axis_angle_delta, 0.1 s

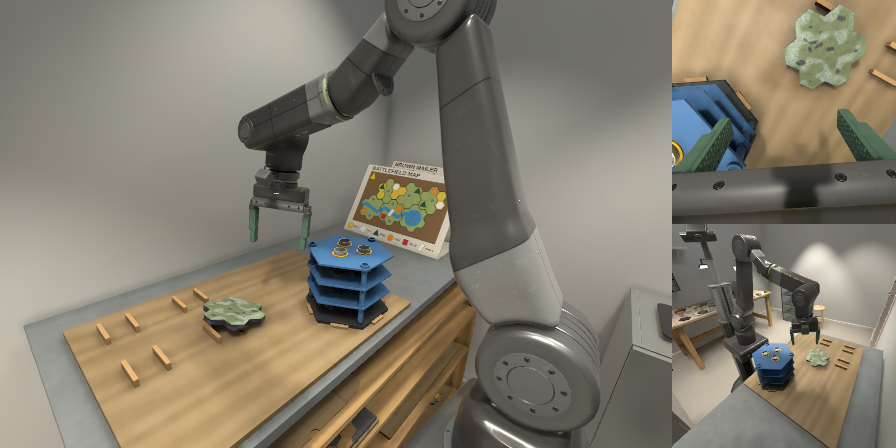R 563 51 192, -2 10 -99, 79 62 5, 103. Base. Camera -3 402 458, 70 -64 -32, -66 -75 5

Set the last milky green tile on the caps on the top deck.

position: 2.8 3.5 -2.8; rotation: 0.94 -0.02 0.35 2.9
base: 0.0 0.0 0.0
